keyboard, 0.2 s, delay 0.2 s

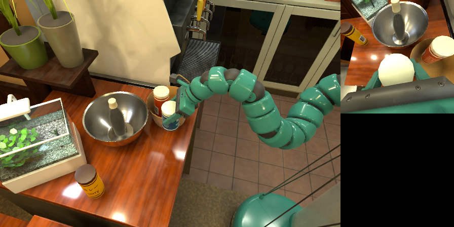R -6 638 532, -62 78 4, 7 0 100, 67. Camera 824, 0 77 64, 100 0 0

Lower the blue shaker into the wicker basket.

> d11 f1 w42 e3 x10
